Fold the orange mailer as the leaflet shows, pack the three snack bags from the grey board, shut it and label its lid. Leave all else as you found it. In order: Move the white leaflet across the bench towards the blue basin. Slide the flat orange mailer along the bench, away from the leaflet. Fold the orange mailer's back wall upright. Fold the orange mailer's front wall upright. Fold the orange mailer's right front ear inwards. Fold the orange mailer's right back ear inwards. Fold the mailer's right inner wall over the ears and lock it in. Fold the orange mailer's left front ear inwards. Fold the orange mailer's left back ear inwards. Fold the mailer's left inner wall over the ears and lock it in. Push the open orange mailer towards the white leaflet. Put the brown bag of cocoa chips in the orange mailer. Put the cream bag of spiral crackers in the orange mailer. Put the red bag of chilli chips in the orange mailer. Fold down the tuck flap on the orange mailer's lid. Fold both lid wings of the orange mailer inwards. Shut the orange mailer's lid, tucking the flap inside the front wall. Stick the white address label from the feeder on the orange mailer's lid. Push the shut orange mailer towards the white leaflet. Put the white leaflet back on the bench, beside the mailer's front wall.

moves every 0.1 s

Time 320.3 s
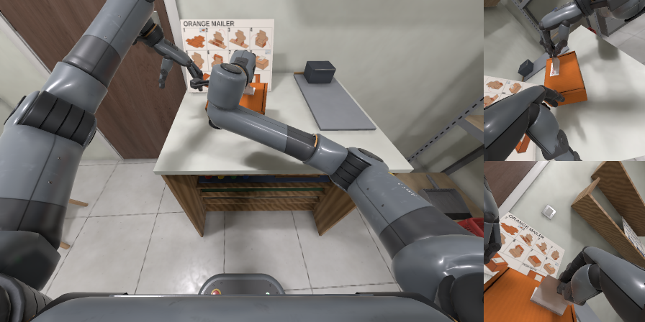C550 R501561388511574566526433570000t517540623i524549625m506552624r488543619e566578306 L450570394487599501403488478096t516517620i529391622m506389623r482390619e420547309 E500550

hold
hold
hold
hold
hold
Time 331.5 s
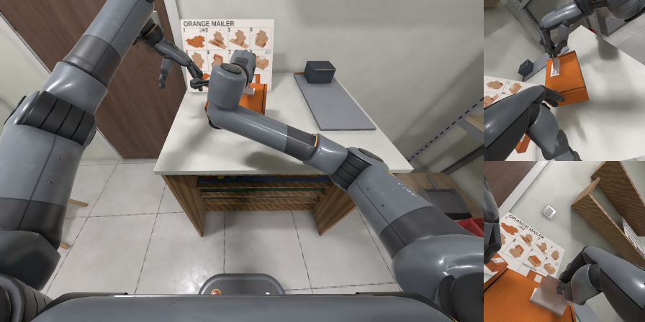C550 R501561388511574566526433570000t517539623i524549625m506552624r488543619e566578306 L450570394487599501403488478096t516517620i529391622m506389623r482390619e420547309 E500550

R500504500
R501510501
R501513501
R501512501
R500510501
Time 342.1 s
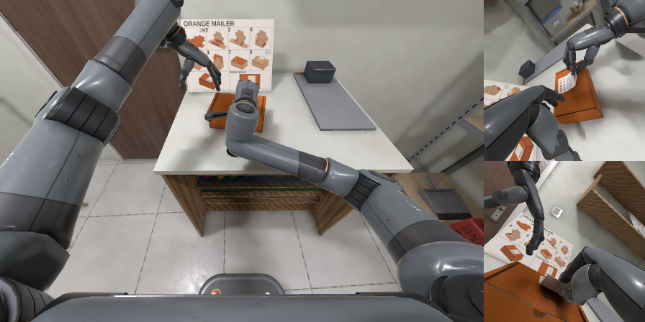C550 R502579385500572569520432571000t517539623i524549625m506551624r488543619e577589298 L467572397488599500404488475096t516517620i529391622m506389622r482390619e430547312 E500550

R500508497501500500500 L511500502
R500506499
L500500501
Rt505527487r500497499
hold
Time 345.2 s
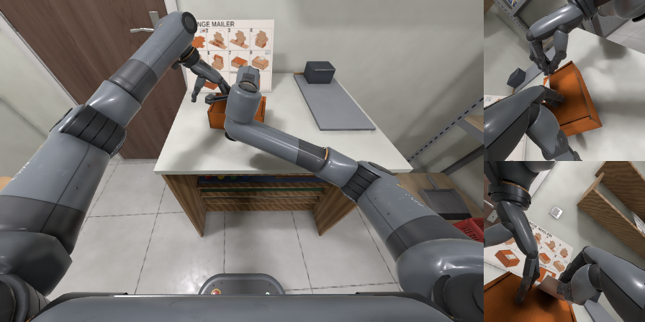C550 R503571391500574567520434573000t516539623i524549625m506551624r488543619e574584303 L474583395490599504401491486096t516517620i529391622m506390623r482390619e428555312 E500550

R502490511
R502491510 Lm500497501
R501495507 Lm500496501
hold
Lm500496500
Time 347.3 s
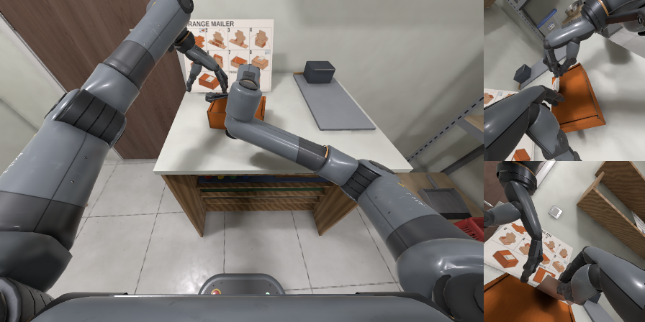C550 R503571392500574567520434572000t516539623i524549625m506551624r488543619e574584302 L471573397488599501403488478096t516517620i529391622m506388623r482390619e432548312 E500550

R499509496 L491490507500493500500
R500508495 L497497502
R499508494 L500500500
R499507495
R500505497
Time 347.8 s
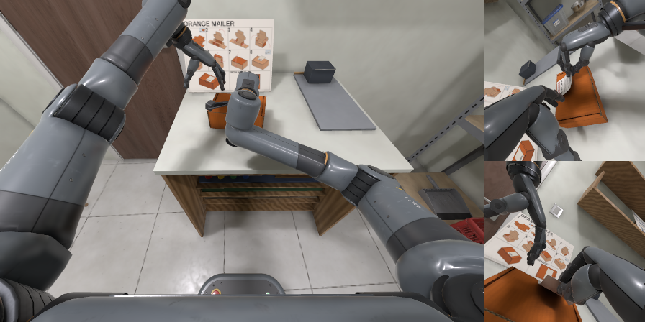C550 R503575389500574567520434572000t516539623i524549625m506551624r488543619e575586300 L470572398488599500404488474096t516517620i529391622m506389622r482390619e432546312 E500550

L500500500
hold
R500500500
hold
hold
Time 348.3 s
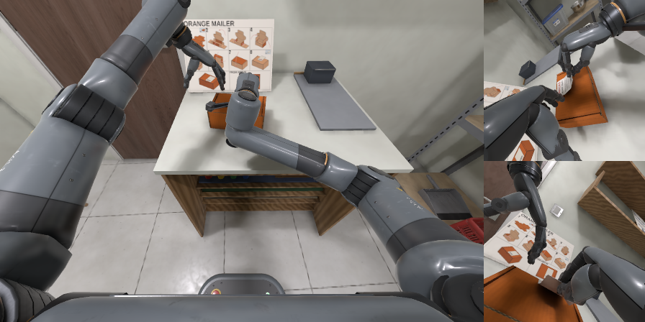C550 R503575389500574567520434573000t516539623i524549625m506551624r488543619e575587300 L470572398488599501404488474096t516517620i529391622m506389622r482390619e432546312 E500550

R500499499
R499498498
hold
hold
hold
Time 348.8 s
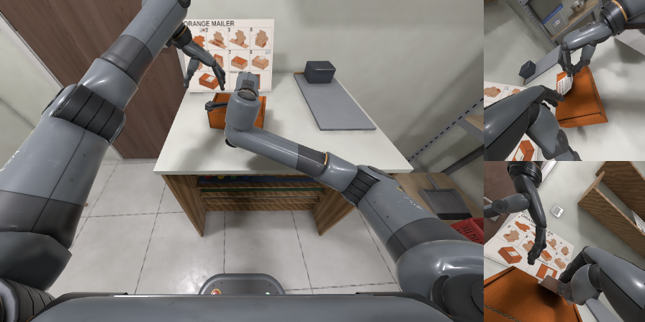C550 R503575388500574567520434573000t516539623i524549625m506551624r488543619e575587300 L470572398488599501404488474096t516517620i529391622m506389622r482390619e432546312 E500550

R500507498501500500500e503501499
R500513496502500500500e505504496
R500516495502500500500e504506495
R499515495502500500500
R499510497
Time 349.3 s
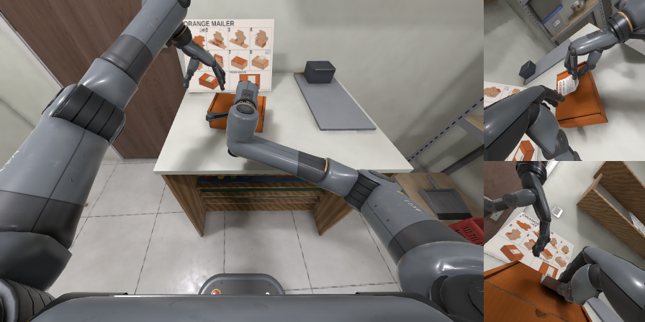C550 R502580387500571570520431570000t517539623i524549625m506552624r488544619e576589299 L470572398488599501404488474096t516517620i529391622m506389622r482390619e432546312 E500550

hold
hold
Rt506527487r500497498
L504501501
L521504502500499500500
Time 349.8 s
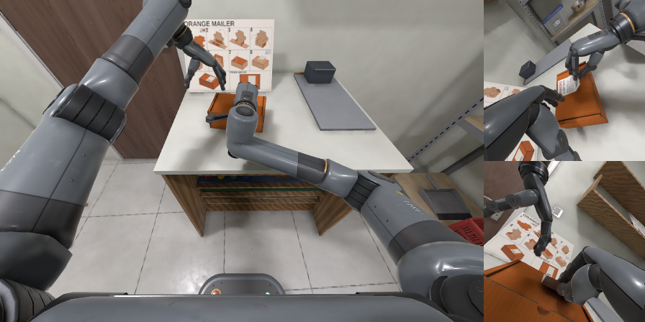C550 R502581387500571570519431570000t517539623i524549625m506551623r488545619e576589298 L470572398488599501404488474096t516517620i529391622m506389622r482390619e433546313 E500550

Rm500492496 L539508503500498500500
L548513502500498501500
L545517499500498501500
L532517498
L518516498
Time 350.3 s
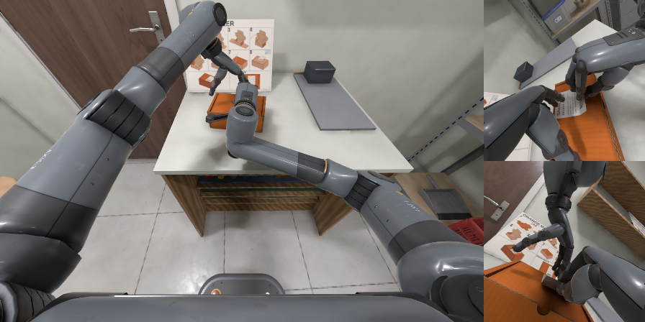C550 R502581386500571570519431570000t517539623i524549625m506551623r488545619e576589298 L491579398487599500405487471096t516517620i529391622m506389622r482390619e443549314 E500550

L507514499
L502514500e495505500
L500513501
L499514501
L499514501
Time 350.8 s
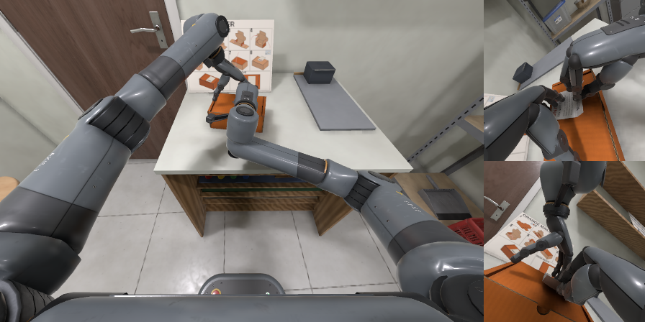C550 R503581387500571570520431570000t517539623i524550625m506551623r488545619e577589299 L493583398489599502405490471096t516517620i529391622m506390621r482390619e441552314 E500550

hold
Lm500498502
Rt505527488i498481491r500496498
Rt504521491i499485493m500494497r500497498
R500502502t501507498i500495498m500498499r500499499
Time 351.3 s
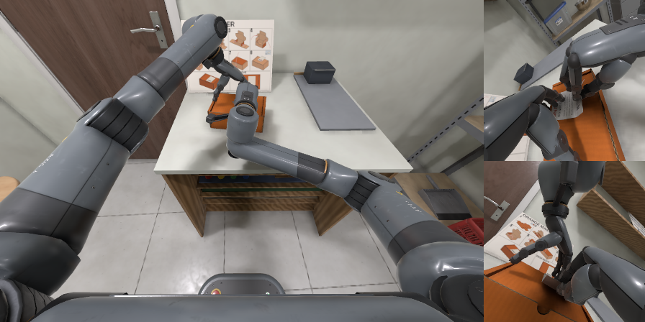C550 R503581387500571570520431570000t517539623i524550625m506552624r488545619e577589299 L493583398490600502405491471096t516517620i529391622m506390622r482390619e440553314 E500550

R500501502t500499500i500501500m500501500r500501500 Lm500497502
R501500501t500499500i500501500m500501500r500502500
R501499501t500498500i500501500m500502500r500502500
R501499502500500500500t500498500i500502500m500502500r500503500
R501499502t500495500i501510501m500506500r499508501 Lm500496501
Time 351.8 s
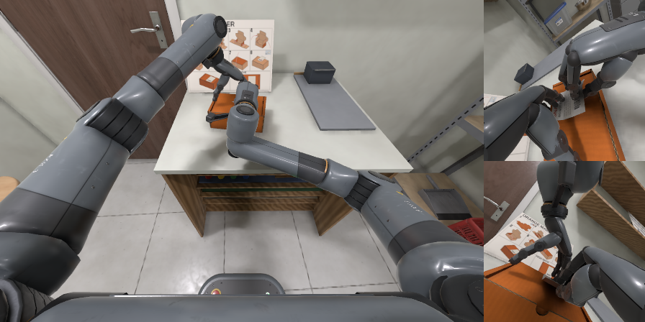C550 R503580387500571570520431570001t517536623i524553625m506554624r487548619e577589299 L493583398491600502405492471096t516517620i529391622m506390623r482390619e440553314 E500550

R501499501t500488500i501515500m500511501r499513501 Lm500496500
R500498501t500484500i501513500m500512501r498517502
R500497500t499485499i501508499 Lm500495500
R499496498t499489499r499508501
R498497492t499492499 Lm500494500
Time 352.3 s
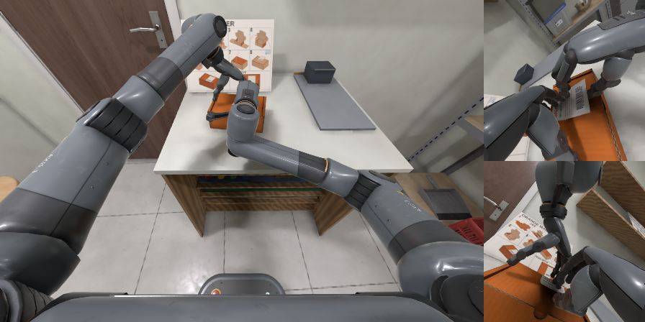C550 R503579386501571570520431570030t517521623i525568625m506567625r486567621e577589299 L493583398491600502404492472096t516517620i529391622m506387622r482390619e440553314 E500550

R497498487
R498499485t500501501
R499501488t500507501 Lm500501501
R502501485t500508501
R506499482e509502495 Lm500503502
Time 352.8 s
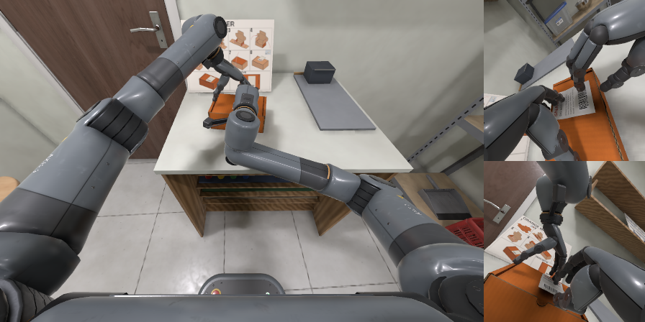C550 R502578377500571570520431570028t517524624i525568625m506567625r486568621e578591297 L493583398491600502405492471096t516517620i529391622m506385622r482390619e440553314 E500550

R516495481e517500492 Lm500503502
R527492483e524500488 Lm500504502
R539489489e532498484 Lm500505502
R548487495e538495480 Lm500506502
R552486498e540492477
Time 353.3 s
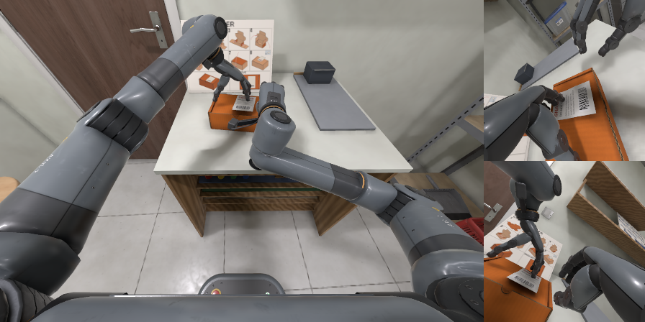C550 R518573370500571570519431570026t517525624i525568625m506567625r486568621e592590290 L493584398491600502405492471096t516517620i529391622m506386622r482390619e440553314 E500550

R552485498e540489474 Lm500506503
R551485498e538487471 Lm500506503
R548486499 Lm500507503
R531492500
Lm500508503
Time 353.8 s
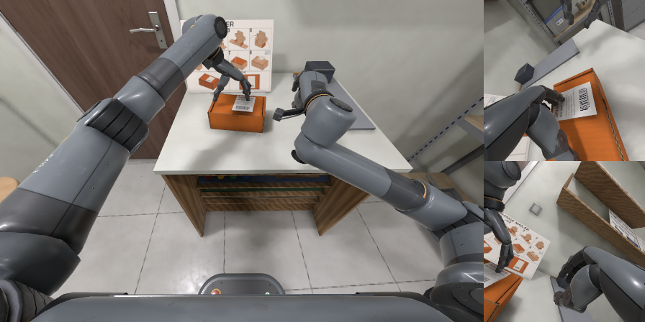C550 R543565368500571570519431570026t517525624i525568625m506567625r486568621e610584276 L493583398491600502405492471096t516517620i529391622m506387622r482390619e440553314 E500550

Lm500508503
hold
R500501502 Lm500509503
hold
L497506499t501502499i500498499m500508503r500498499
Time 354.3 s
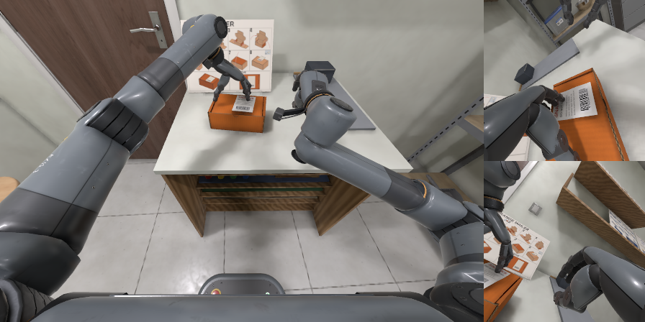C550 R543565368500571570520431570026t517525624i525568625m506567625r486568621e610584275 L493583398491600502405492471096t516517620i529391622m506387622r482390619e440553314 E500550

L497496499
L498488497498499504500m500508502
L500484491499496502500m500503500
L502487484499492501500m500495498
L502495477499488501500m500494498
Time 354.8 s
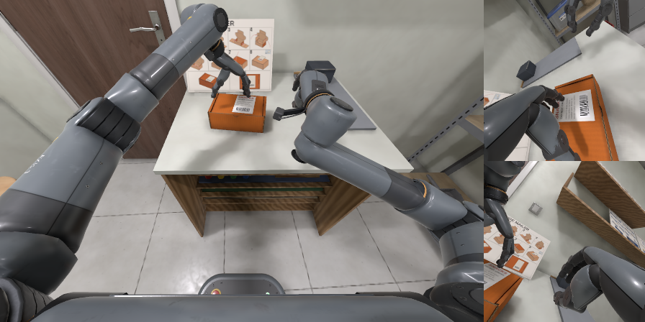C550 R543565368500571570519431570026t517525624i525568625m506567625r486568621e610584275 L493578393488599499408488463096t517518619i530389621m506391623r481388618e436552313 E500550

L503501475500487501500m500495498
L503504476500488500500
L503507481500491499500
L502510487499494500500
L501513493499497500500
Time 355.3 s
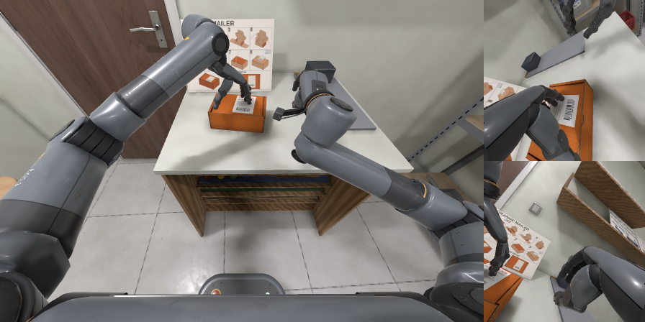C550 R543565368500571570519431570026t517525624i525568625m506567625r486568621e610584275 L494581383488599497416488447096t517518619i530389621m506388622r481388618e425560310 E500550

L500514498
L500506500
L500492499
L500486494
L499486487
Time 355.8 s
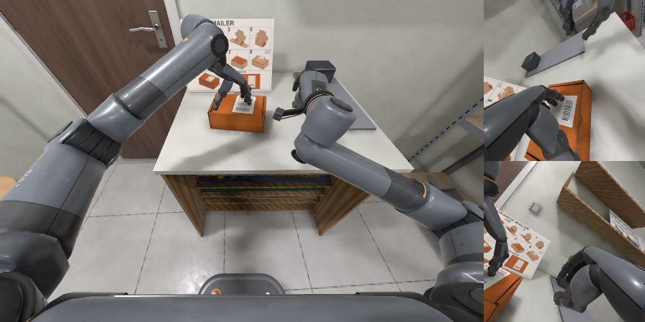C550 R543565368500572570520431570026t517525624i525568625m506567625r486568621e610584275 L494579381488599497416488447096t517518619i530389621m506388621r481388618e423561309 E500550

L498493483
L497500483
L498507488
L500511494
L500513498
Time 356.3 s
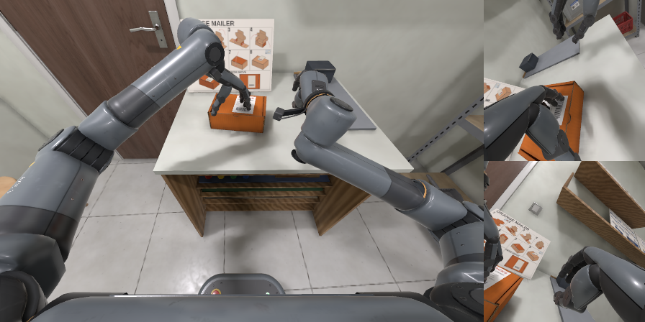C550 R543565368500571570520431570026t517525624i525568625m506567625r486568621e610584275 L493581375488599497416488447096t517518619i530389621m506388621r481388618e419563307 E500550

L500513500
L500504501e499498500
L500490502
L500484508
L502486516
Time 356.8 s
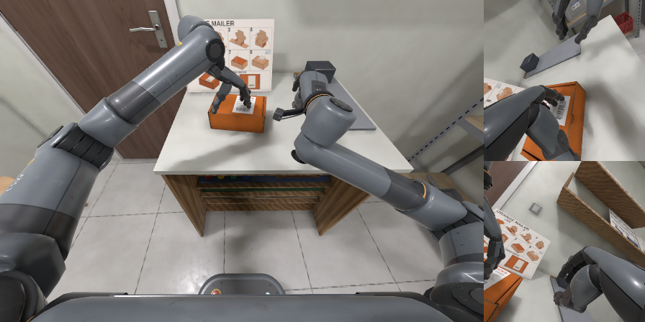C550 R543565368500571570520431570026t517525624i525568625m506567625r486568621e610584275 L493579377488599497416488447096t517518619i530389621m506388621r481388618e419562307 E500550

L503493523
L504497527
L503501526
L502503523
L501505517
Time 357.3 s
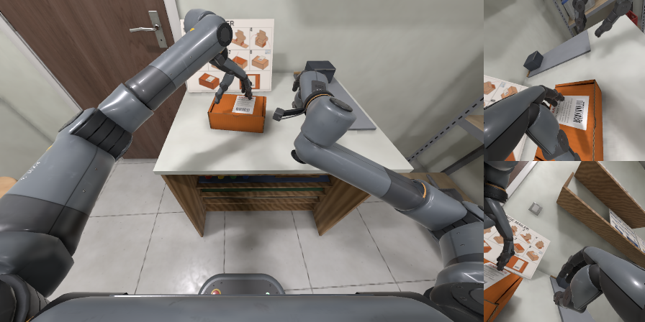C550 R543565368500571570520431570026t517525624i525568625m506567625r486568621e610584275 L495579390488599496416488448096t517518619i530389621m506388621r481388618e430557312 E500550

L501508511
L501511506
L500514502
L498505500
L496488498
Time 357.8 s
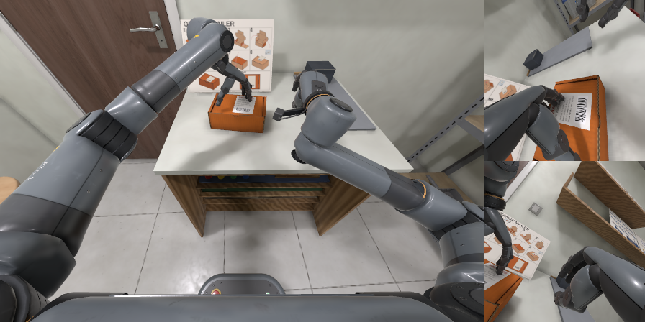C550 R543565368500571570519431570026t517525624i525568625m506567625r486568621e610584275 L495583392488599497416488447096t517518619i530389621m506387621r481388618e432558312 E500550

L487477497
L472472493500499500500
L460475489500497500500
L453479488500495500500
L450482488499494500500e465497487
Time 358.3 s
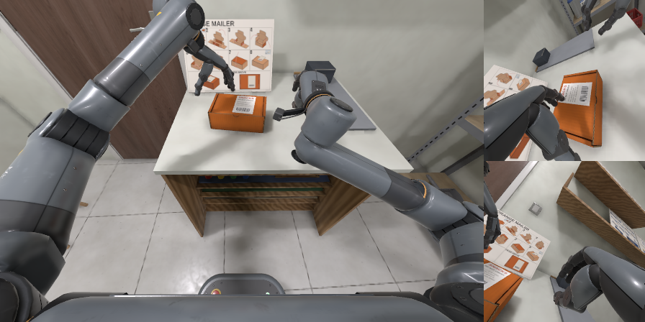C550 R543565368500571570519431570026t517525624i525568625m506567625r486568621e610584275 L477570388488599497419489443096t517518619i530389621m506388621r481388618e421555309 E500550

L450483488499493500500e465494485
L450484488499492500500
L450484487499492500500
L461488490499494500500
L481494495
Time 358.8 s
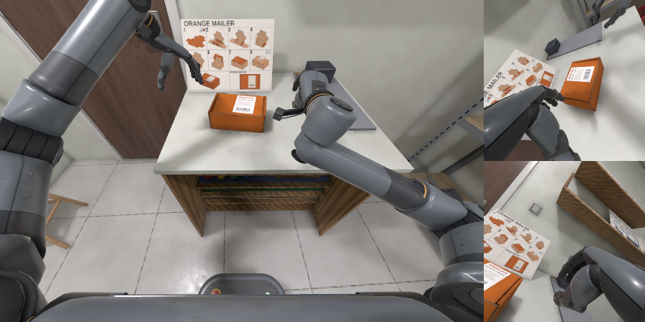C550 R543565368500571570519431570026t517525624i525568625m506567625r486568621e610584275 L454562382489599495426488433096t517518619i530389621m506388621r481388618e405553301 E500550

hold
hold
hold
R487511489495495498500t500494500i501505500m500506500r499506500 L506510487505495495500t500494503i499507503m500505503r501506503
R474523478490490495500t500489500i501511500m500512500r499511500 L514521473510491490500t500489505i499513504m500510503r501511503
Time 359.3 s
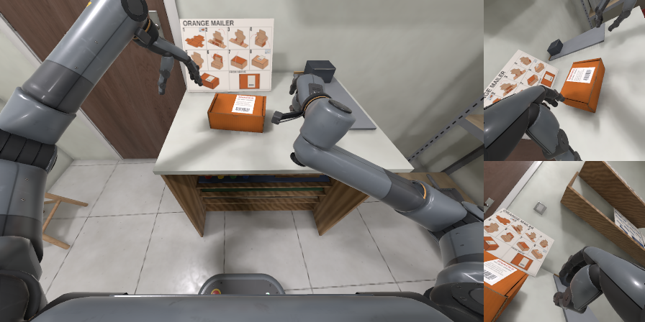C550 R539569364498575566515435574032t517522624i526571625m506571625r485571621e610585274 L455565379494600499429495430096t517516621i529392623m506390623r482391620e401555298 E500550

R468526472488487494500m500510500e500500500 L517526466511491488500t500488504i499512503m500512502r501512502
R468526473488487494500e499499502 L519527467511491487500t500489502i499508501m500511501r501511500
R470527476488487494500e495501505 L525530472511491488500i499509500m500511500r501512500
R469528481488487495500e492503508 L530533475512491489500i499512500m500513500r501512500
R466528491488488496500e487504514 L534535479512491490500t499494500i499512500m500512500r501513500
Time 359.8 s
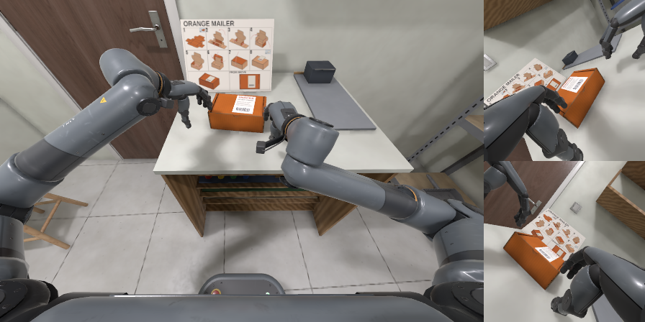C550 R522584352493588547489452587048t516515624i526579625m506579625r485579621e608586277 L468580364513597522445525420075t517502624i527412625m506410624r484411621e387573279 E500550

R465529503489488497500e483504517 L536537484511492492500t499489500i499512500m500512500r501511500
R472531515492490498500e484506514 L529541497508494494500t500488500i499505500m500505500r500505500
R483531523495494499500e488506509 L518541510505497497500t500489500i500504500m500505500r500504500
R494520524497497500500 L509527517502499499500t500498500i500503500m500502500
R500507521 L505510518t500489499i499510499m500506499
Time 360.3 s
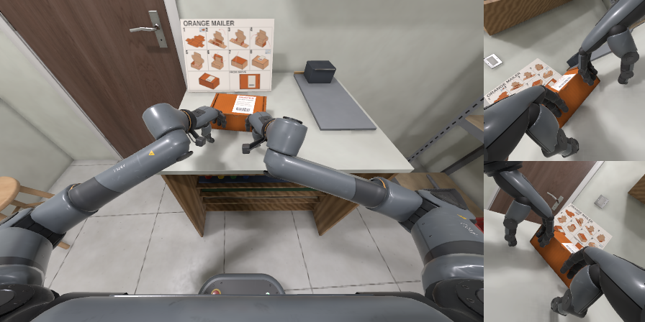C550 R511598360491593536477463590048t517515624i526579625m506579625r485579621e601588283 L479597367519593533454538419052t517489624i526422625m506420624r485421621e393589274 E500550

R504500520501498501500 L503501518500498500500t500497500i500501500m500501500
R505499522501497501500 L503500519500497500500t500492499i500503500m500503500
R506500525500497500500 L504500519501496500500t500501500i500496500m500499500
R505500526500496500500 L505500519501496500500t500502500i500497500m500499500
R505499525501495500500 L504499519500495500500
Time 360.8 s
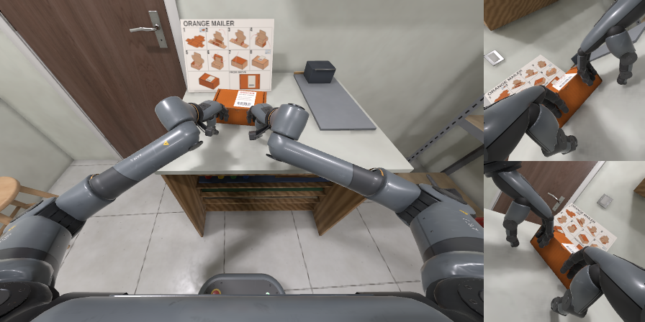C550 R514598373489593535471463588048t517515624i526579625m506579625r485579621e600586286 L481597377517593534459538417046t517485623i526422624m506421624r485421621e399590281 E500550

R506499524501495500500 L504499519500495500500
R505499525500495500500 L505499518500495500500
R504500523500496501500e499490507 L504500517501495500500
R503500514e500493504 L502500511
R502500505500499500500e500498501
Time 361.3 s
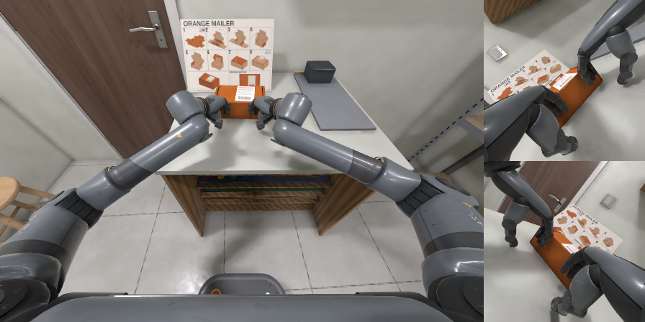C550 R516598383486593535465463586048t517515624i526579625m506579625r485579621e600581289 L483597385514593535465538414047t517485623i526421624m506421624r485421621e406590287 E500550

R500499500 L500499500500500500500
hold
hold
hold
hold
L500499499
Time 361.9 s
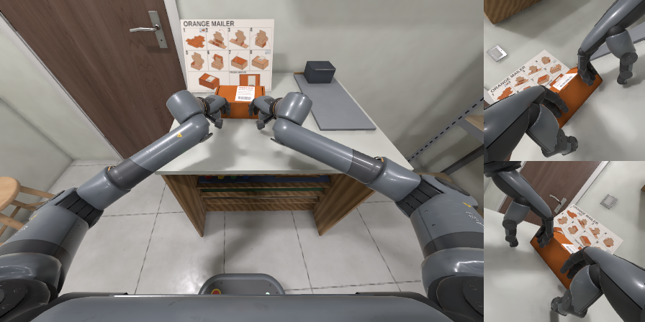C550 R516598383486593535465463586048t517515624i526579625m506579625r485579621e599582289 L483597385514593535465538414047t517485623i526421624m506421624r485421621e406590287 E500550

L499499499
hold
hold
hold
R503491483 L499492484
R509483469500501500500 L498483471498499501500
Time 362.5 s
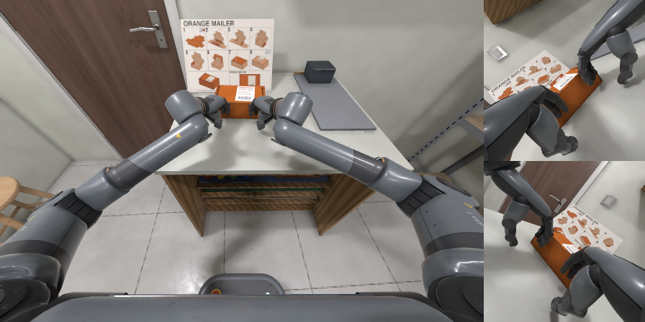C550 R516596380486593534465463586048t517515624i526579625m506579625r485579621e601581287 L483596382514593535465538414047t517485623i526421624m506421624r485421621e405590286 E500550

R523482470498503499500 L493477472493497502500
R537486479496504499500 L487477481489496504500
R545490486495505499500e529478476 L484478489486496505500
R547490488495506498500 L482478491485496505500
R547488488495506498500 L482477491485495504500
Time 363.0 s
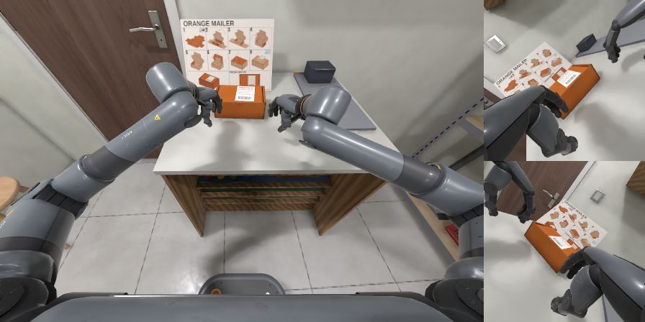C550 R535589369490595530471468590048t517514624i526579625m506579625r485579621e615573276 L476584372506598517469518407048t517485623i526421624m506421624r485421621e401582289 E500550

R547488487495505498500 L481477490485495505500
R547489488495505498500 L481477491485495505500
R547490488495506498500 L483479492486495504500
R547490488495506499500 L490487495492497503500
R544490489496505499500e512462468 Le501495503
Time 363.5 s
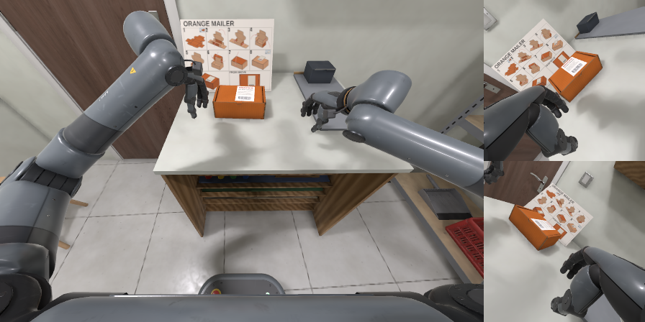C550 R560583362495597523480476595048t517514624i526579625m506579625r485579621e625558259 L467574367499600494476494403048t517485623i526421624m506421624r485421621e402572295 E500550

R527493493497503499500
R509497498 L500500500
hold
hold
hold
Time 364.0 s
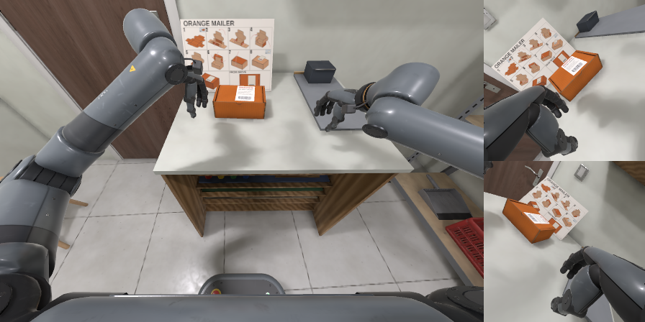C550 R567581360496598520483479596048t517514624i526579625m506579625r485579621e627551254 L467574366498600494476493403048t517485623i526421624m506421624r485421621e403571295 E500550

hold
R500499499 L500499500
R500496500e500496500 L500496500e499495500
R500491500e500491500 L500491500e499490500
R500486500e500487500 L500486500e500486500
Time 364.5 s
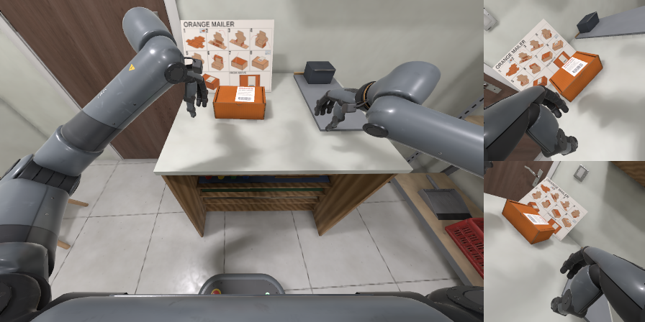C550 R567581360496598520483479596048t517514624i526579625m506579625r485579621e627550254 L467574367498600494476494403048t517485623i526421624m506421624r485421621e402571295 E500550

R500483499e500483500 L500483499e500483500
R500480500e500481500 L500479499e500480500
R500476500e500478501 L500476500e501478501
R500474500e500477500 L500475500e501477501
R500476500e500477500 L500476500e500477501
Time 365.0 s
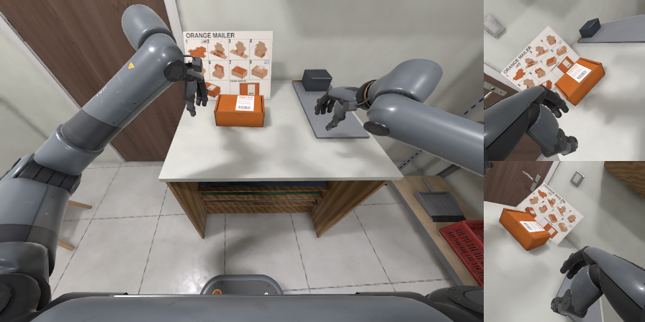C550 R567580360496598521483479596048t517514624i526579625m506579625r485579621e627550254 L467573366498600494476494403048t517485623i526421624m506421624r485421621e403571296 E500550

R500480500e500480500 L500479500e500480500
R500481500e500481500 L499480500e500480500
R500481500e500481500 L500482500e500481499
R500478499e500478500 L500478500e500478500
R500477499e500477500 L500477500e500477500
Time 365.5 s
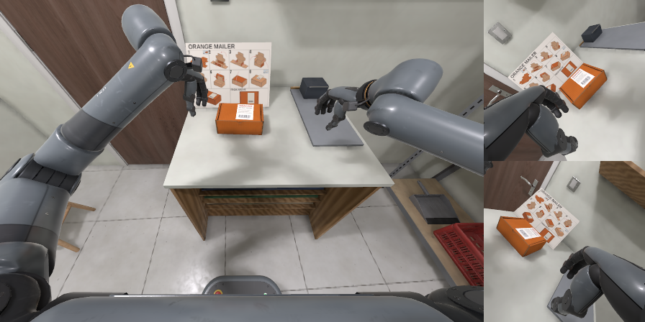C550 R567580360496598521483479596048t517514624i526579625m506579625r485579621e627550254 L467573366498600494476494403048t517485623i526421624m506421624r485421621e403571296 E500550

R500477500e500477500 L500477500e500477500
R500477500e500478501 L500478500e500478500
R500479500e500478500 L500479500e500478500
R500479500e500478500 L500478500e500478500
R500478500e500478500 L500478499e500478500
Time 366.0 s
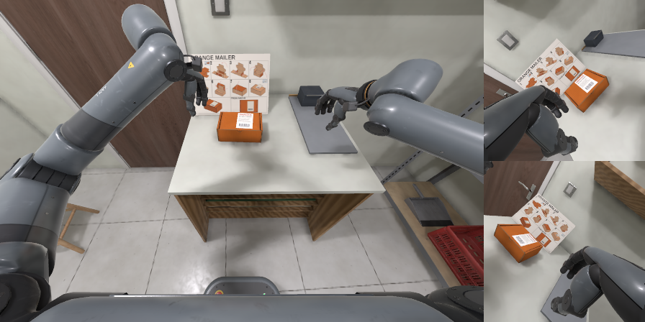C550 R567580360496598520483479596048t517514624i526579625m506579625r485579621e627550254 L467573367498600494476494403048t517485623i526421624m506421624r485421621e403571296 E500550

R500477500e500478500 L500477499e500478500
R500478500e500478500 L500478500e500478500
R500478500e500478500 L500478500e500478500
R500479500e500478500 L500479500e500479500
R500479500e500479500 L500479500e500479500
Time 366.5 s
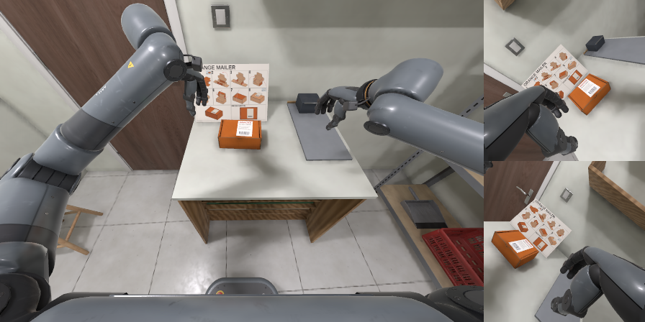C550 R567580360496598521483479596048t517514624i526579625m506579625r485579621e627550254 L467572366498600494476494403048t517485623i526421624m506421624r485421621e403570296 E500550

R500479499e500480500 L500479500e500479500
R500479499e500479500 L500479500e500479500
R500479500e500479500 L500479500e500479500
R500479500e500479501 L500479500e500479500
R500479500e500479500 L500479500e500479500
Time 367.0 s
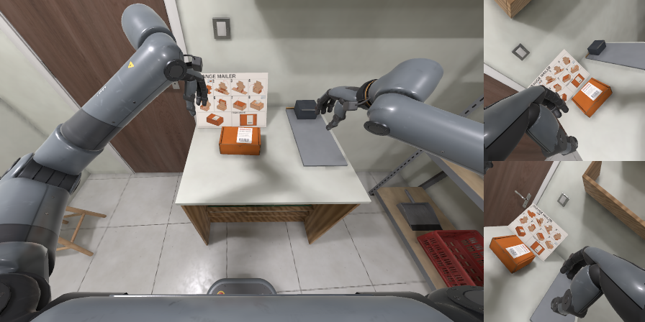C550 R567580360496598520483479596048t517514624i526579625m506579625r485579621e627550254 L467573367498600494476494403048t517485623i526421624m506421624r485421621e403570296 E500550

R500481500e500480500 L499481500e500480499
R500484500e500480500 L499485499e499481498
R500489500e500486500 L500489499e498486498
R499494499e501493499 L500494500
hold
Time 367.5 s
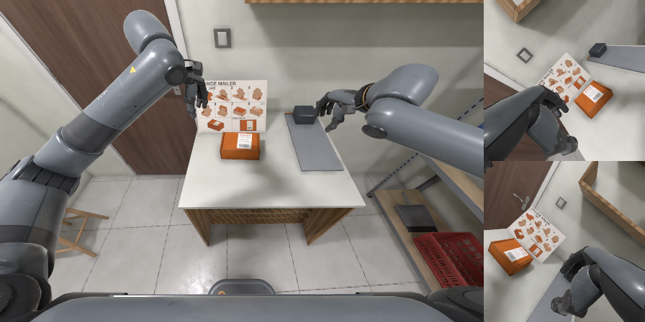C550 R567582360496598520483479596048t517514624i526579625m506579625r485579621e627551254 L467574367498600494476494403048t517485623i526421624m506421624r485421621e402571295 E500550

hold
hold
hold
hold
R500499500 B505500497
